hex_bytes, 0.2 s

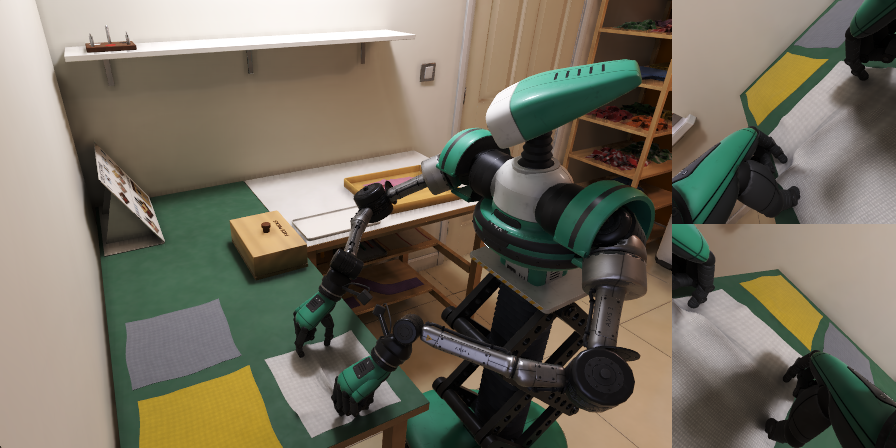R -54 798 866, 0 100 1, -84 1 -54, 36, tips 15 11 124, 15 82 125, 6 44 74, -10 40 66, -21 39 60. L 36 799 687, 0 100 -1, 95 1 31, 21, tips 15 -21 124, 15 -73 126, 7 -43 75, -10 -41 66, -21 -39 60. Base. Camera 815, 0 47 88, 100 0 0

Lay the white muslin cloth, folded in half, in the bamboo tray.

7FF80082581C80A7E49D58008008008008008008008008008008008008008008008047FE81981A802800C74800800800800800800800800800800800800800800800800800800
